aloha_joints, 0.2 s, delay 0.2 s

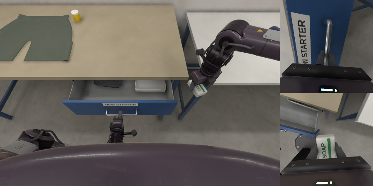R joints 96 55 -110 103 -74 -1 117, 463 -273 286, 0 0 -100, 34 -94 0, 52. L joints 25 25 -115 75 75 -42 -34, 407 114 72, 90 0 -43, -43 0 -90, 14. Torso joints 817. Base. Head 0 60. Camera 126 -1 831, 49 0 -87, 0 -100 0
[0.429, 0.439, -2.015, 1.309, 1.317, -0.726, -0.595, 0.13, 1.670, 0.966, -1.920, 1.801, -1.293, -0.009, 2.047, 0.47, 0.817, 0.000, 0.000, 0.000, -0.001, 1.052]

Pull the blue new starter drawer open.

[0.422, 0.437, -2.024, 1.321, 1.354, -0.722, -0.624, 0.00, 1.676, 0.985, -1.918, 1.833, -1.296, -0.019, 2.058, 0.36, 0.818, -0.060, 0.000, 0.000, -0.002, 1.051]
